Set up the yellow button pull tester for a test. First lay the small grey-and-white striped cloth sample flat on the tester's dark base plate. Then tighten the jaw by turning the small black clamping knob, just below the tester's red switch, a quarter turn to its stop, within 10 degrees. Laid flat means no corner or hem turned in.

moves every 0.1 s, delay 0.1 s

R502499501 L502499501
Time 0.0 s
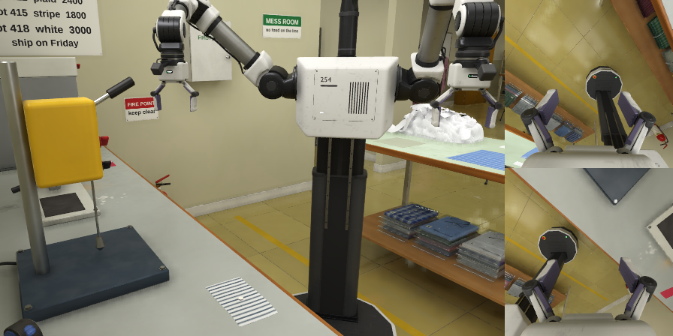C516 R444537531500600500402500522096e449458606 L612537462500600500402500522096e628445530

R504503497499501501500
R508509490498503501492 L501500501
R514517480497506502500
R519525470496508503492
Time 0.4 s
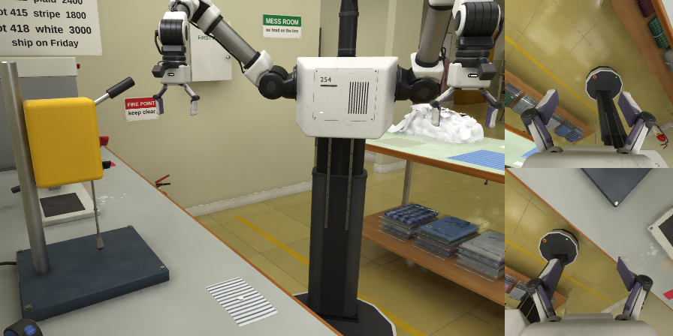C516 R446541526499600498403499526088e452456600 L612537463500600500402500522096e628445530

R522530465495510504500
R523531464494510504495
R523531464493510503500
R522531465493510503494
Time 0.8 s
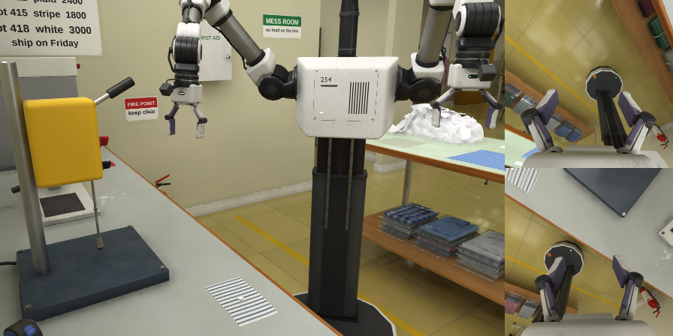C516 R456556509492599492409495541076e464452578 L612538462500600500402500522096e627445530

R522531465493510503500
R522531465493510504495
R523531464493510503500
R523531464493510503495
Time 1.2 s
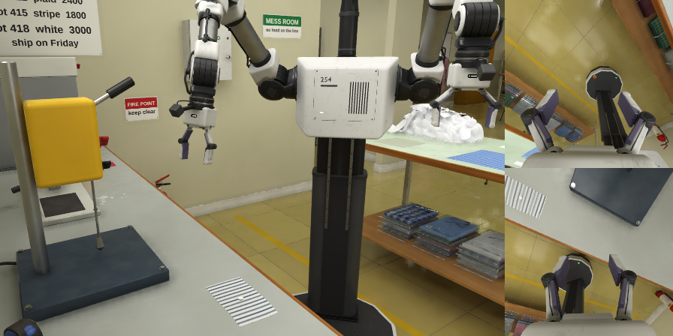C516 R463567496485598487415494553067e479455556 L612538462500600500402500522096e627445530

R522531464493510503500
R522531465493510503495
R522531465493510503500
R522531465494510503495
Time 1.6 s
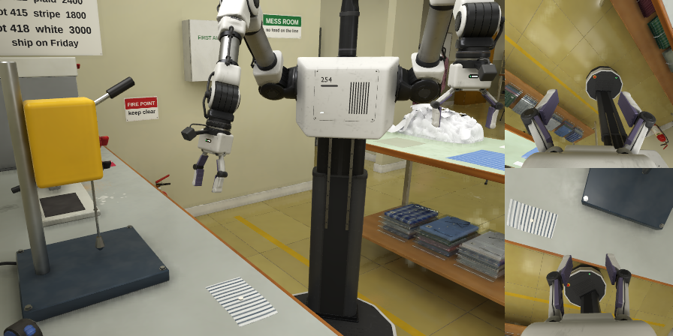C516 R472580481478596482424495565057e494465538 L612538462500600500402500522096e627445530

R522531464494510504500
R522531464494510504495
R522531465493510504500
R522532464493510503495
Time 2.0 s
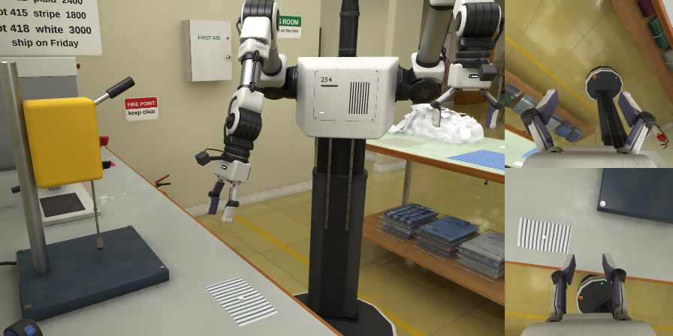C516 R480594466470593480435495576047e507481526 L612538462500600500402500522096e627445531

R521530465493510503500
R519527468494509503500
R516523474495507503500
R512517481496505502500
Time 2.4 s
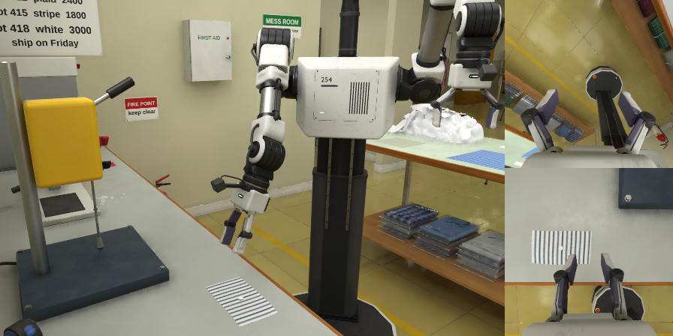C516 R488605453463590478445498584042e515498519 L612538462500600500402500522096e627445531

R507509489497503501500
R503503496498501501497
hold
R500499502499500500500
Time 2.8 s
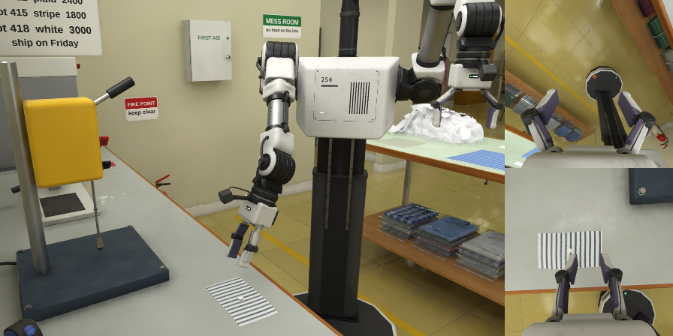C516 R490608450461589477448499585039e516503518 L612538462500600500402500522096e628445531

hold
hold
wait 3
R500498502 L500499502
R499498503
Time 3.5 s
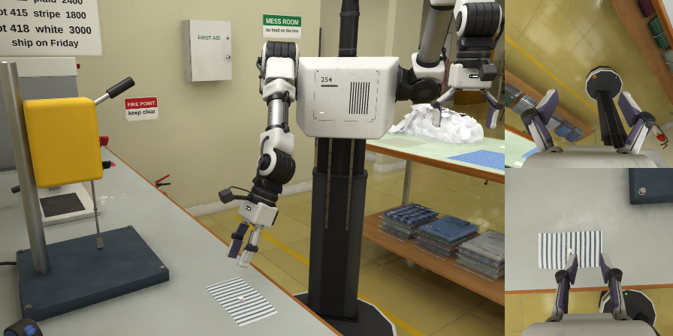C516 R490608450461589476448500585039e516502518 L612538462500600500402500522096e628445531

hold
hold
hold
R498508499
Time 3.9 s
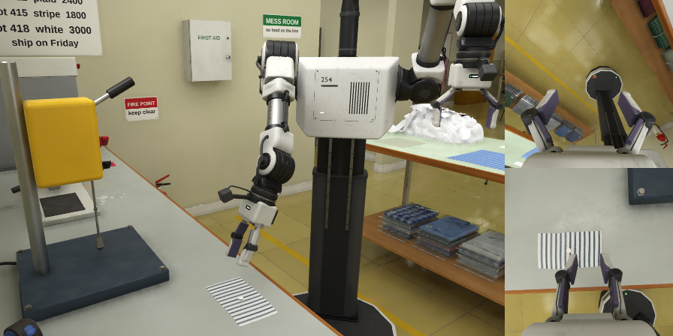C516 R490608450461589476448500585039e516502518 L612538462500600500402500522096e628445531

R496518497
R494527496
R493528496500499500500
R494523498
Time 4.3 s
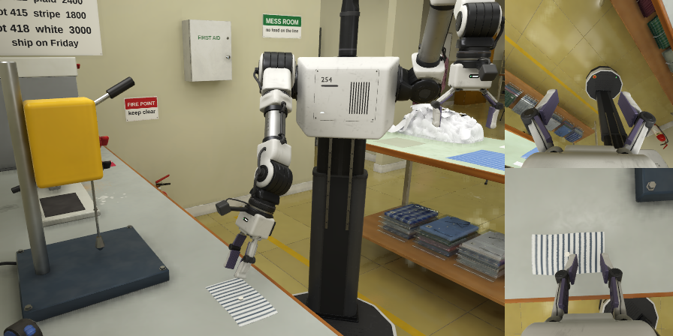C516 R488617448461589477447499585039e514512516 L612538462500600500402500522096e628445531

R496515499
R498506500
hold
hold
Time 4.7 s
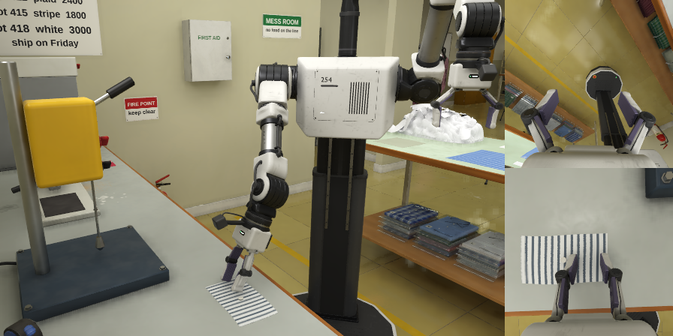C516 R487622447461589477447499585039e512517516 L612538462500600500402500522096e628444531

hold
hold
R500500502
R500501502
R501501502
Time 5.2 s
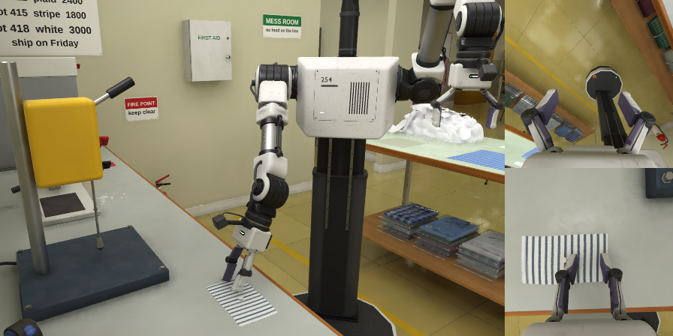C516 R487622447461589476447500585039e512517516 L612538462500600500402500522096e628445531

R500501502
R500501502
R500502502
hold
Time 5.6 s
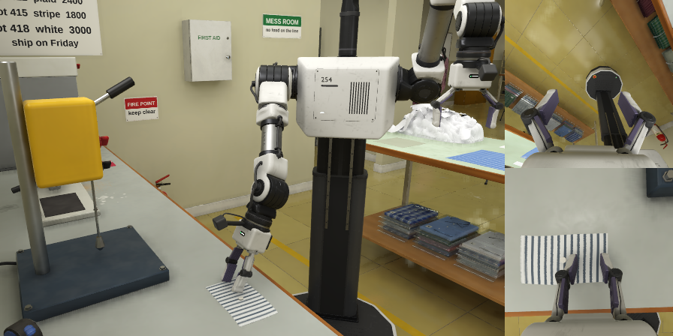C516 R487622447461589476447500585039e512517516 L613538463500600500402500522096e628445531

hold
hold
hold
R500502502501500499495
R499502502501500498490
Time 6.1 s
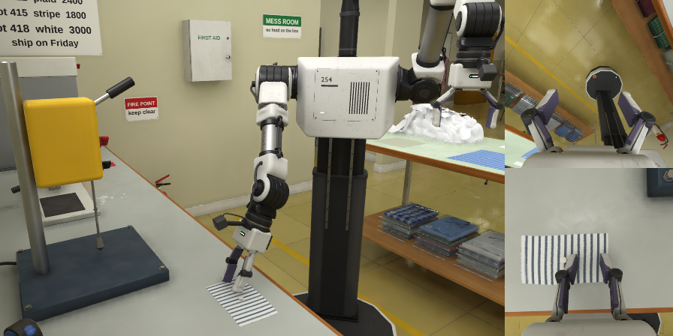C516 R487622447462589476447500585038e512517516 L613538462500600500402500522096e628445530

R499502502501500498500
R499502503502500498494
R499502503502500498500
R499502503502500498495
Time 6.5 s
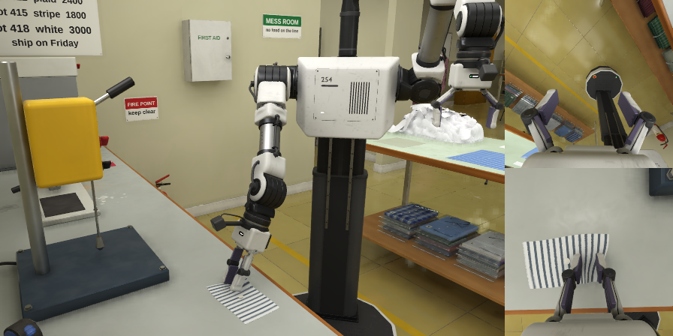C516 R487622447465591477447501585024e511517516 L613538462500600500402500522096e628445530

R499502503502500498500
R499502502502500498495
R499502502502500498500
R499502502502500498495
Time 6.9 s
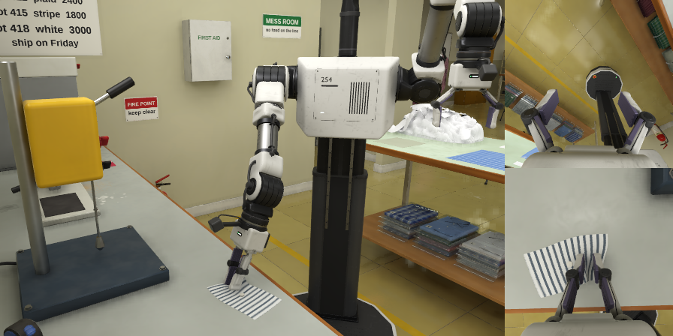C516 R487622447467592479447500585015e510518516 L613538462500600500402500522096e628445530

R499502503502500498500
R499502503502500498497
R499502502501500498500
R499502502501500498495
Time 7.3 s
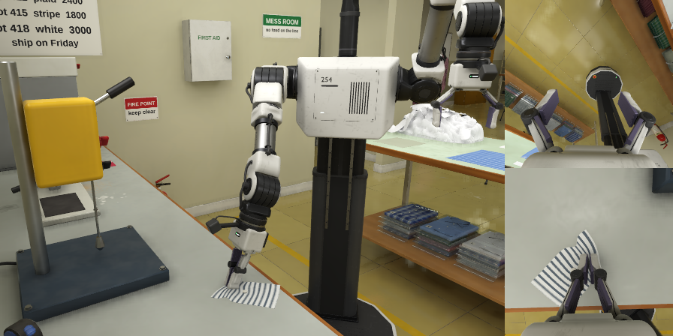C516 R486622447470593481447500585003e509518516 L613538462500600500402500522096e628445531

R499502502501500498500
R499502502502500498500
R499502502502500498500
R499501502502500498500
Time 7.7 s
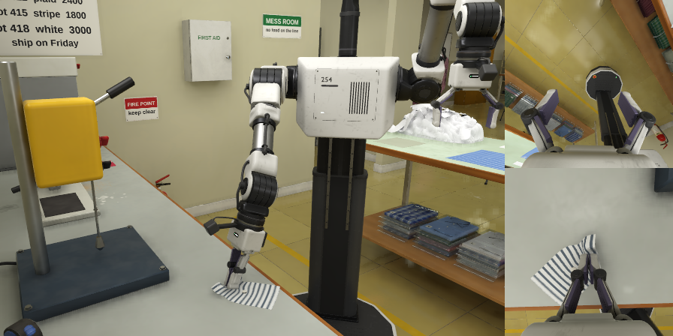C516 R486622447472595483447500585002e508519516 L613538462500600500402500522096e628445531

R499498502501500498500
R499492502
R499479503
R499465504
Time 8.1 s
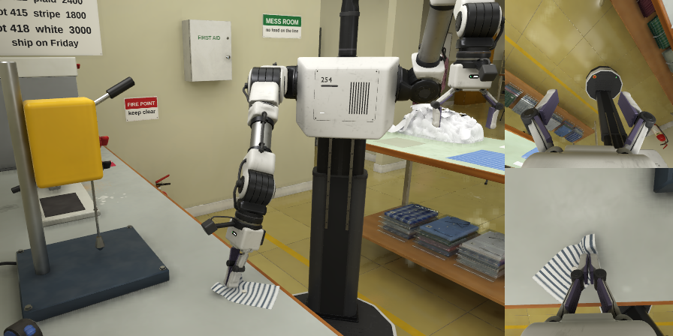C516 R486619447474595483446500584002e508516516 L612538462500600500402500522096e628445531

R498460508
R496460511
R494463514
R492464516
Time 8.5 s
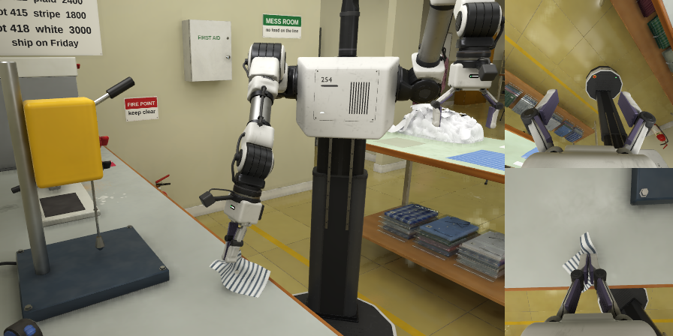C516 R485603450474595483446501584002e508499519 L613538462500600500402500522096e628444531

R493470515
R495476512
R497486508
hold
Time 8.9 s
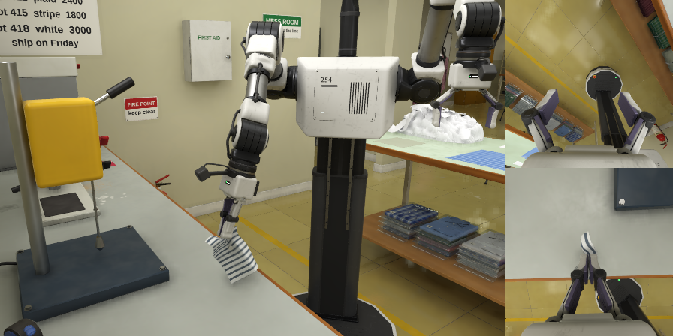C516 R482594455474595483446500584002e507489522 L612538462500600500402500522096e628445531

hold
hold
hold
hold
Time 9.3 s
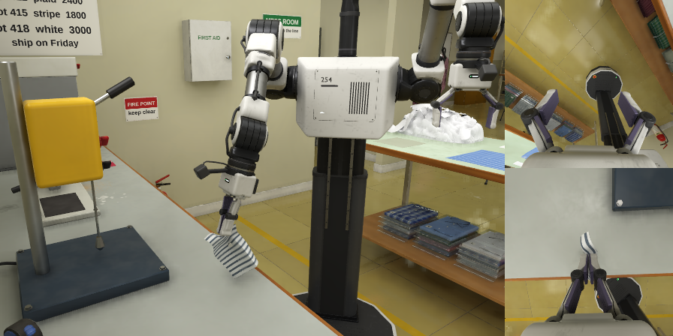C516 R482594455474595484447500585002e507489522 L612538462500600500402500522096e628445531

hold
hold
hold
hold
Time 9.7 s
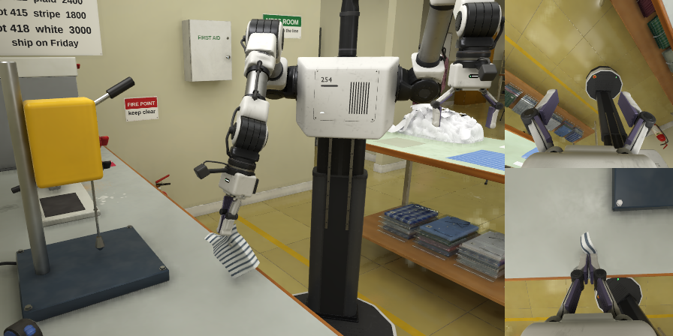C516 R482594455474595484447500585002e507489522 L612538462500600500402500522096e628445531

hold
hold
R491498501499502501500
R480497500499503502500
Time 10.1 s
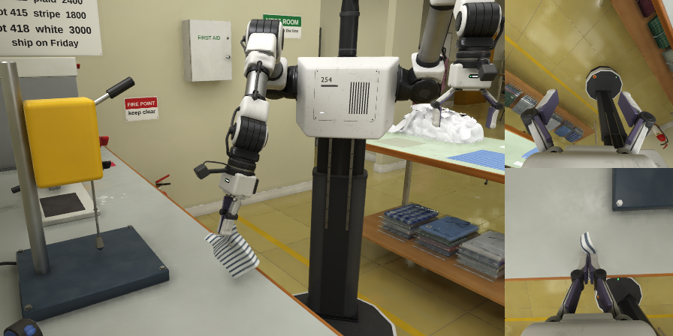C516 R481593455473595484447500585002e506489522 L613538462500600500402500522096e628445531

R467497500499504502500
R458496500499505503500
R454496499498506503500
R453495499498506504500
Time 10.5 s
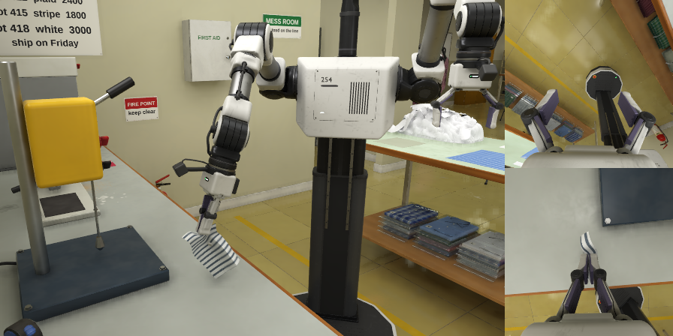C516 R465592454470594484453500588002e496491523 L612538462500600500402500522096e628445531

R454495500498506504500
R454496501498506504500
R455499503498506504500
R456504508498505503500
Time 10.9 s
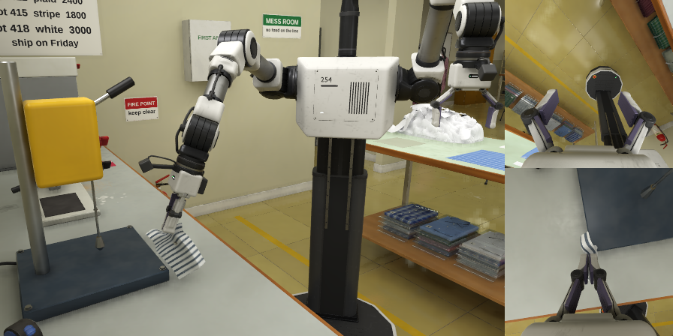C516 R446592454464592485461500592002e486496525 L612538462500600500402500522096e628444531

R460509515499503502500
R464515521499502502500
R468519526
R470520527
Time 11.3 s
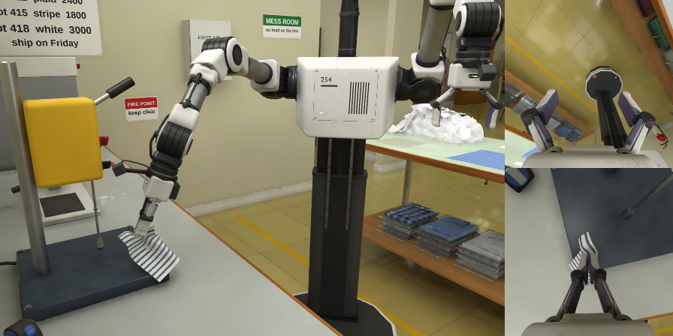C516 R431598461462591485464500593002e476500528 L612538462500600500402500522096e628444531

R471519528
R470519530
R471517531
R471515532
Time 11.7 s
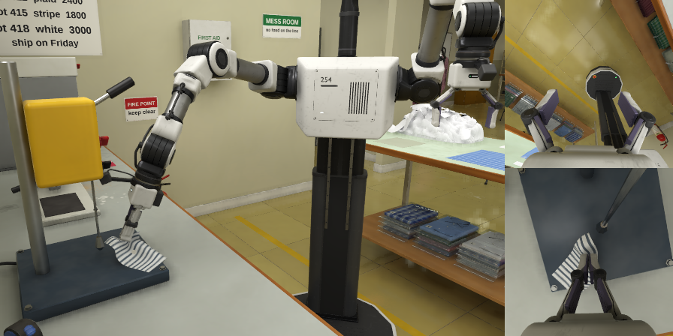C516 R418606473462591485464501593002e466503534 L612538462500600500402500522096e628445531

R473515530
R476515526
R483514519
R489511512
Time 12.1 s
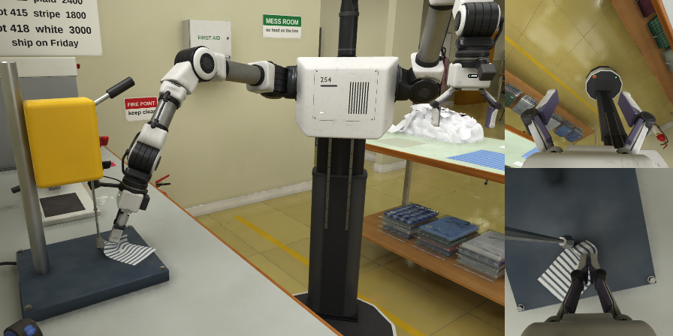C516 R408613483462591485464501593002e458506539 L612537463500600500402500522096e628445531

R496506506
R500501503
hold
hold
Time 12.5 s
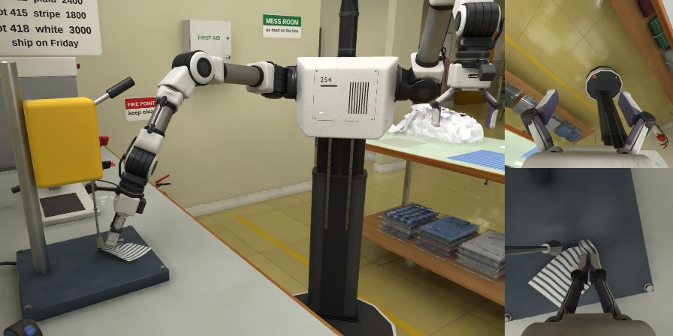C516 R406615484462591485464500593002e457508539 L612538462500600500402500522096e628445530

hold
hold
hold
R504498501
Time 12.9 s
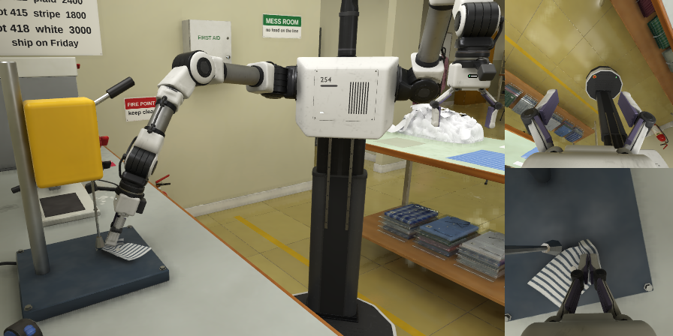C516 R406615484462591485464500593002e457508539 L612538462500600500402500522096e628445531

hold
hold
hold
hold
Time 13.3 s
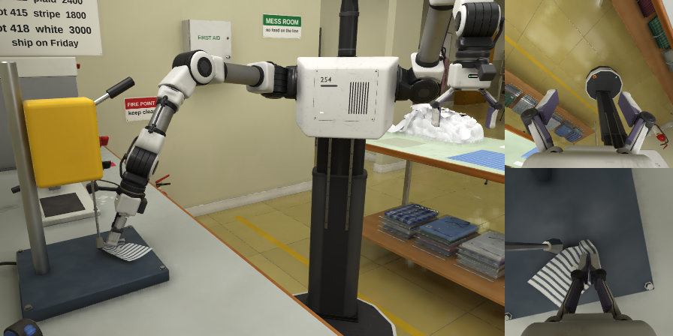C516 R407615484462591485464500593002e457508539 L612538462500600500402500522096e628445531

R501499502
R502500502
R502501502
R502502501
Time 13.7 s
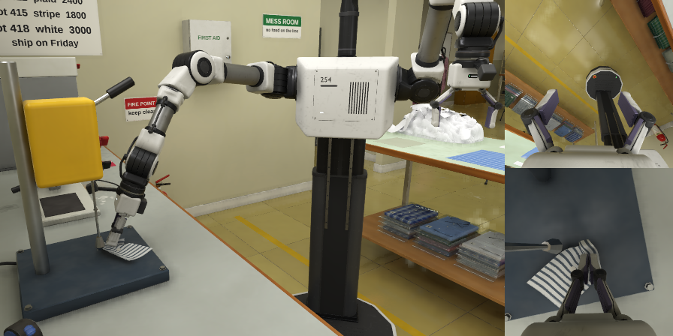C516 R407615484462591485464500593002e457508539 L612537462500600500402500522096e628445531

hold
hold
R501502503500500500510
R500502505501500500508
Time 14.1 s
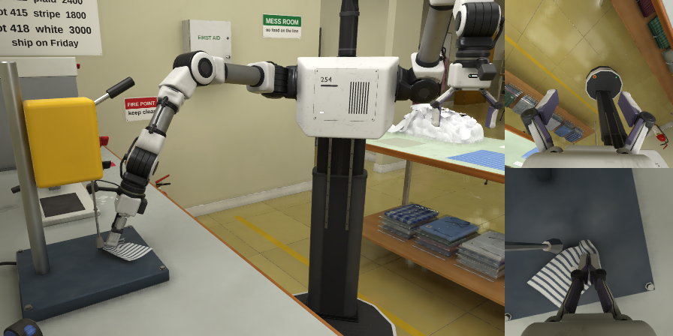C516 R407615484462591485464500593002e457508539 L612538462500600500402500522096e628445530

R500502507501500500516
R499502508
R499502508500500500515
R499502508
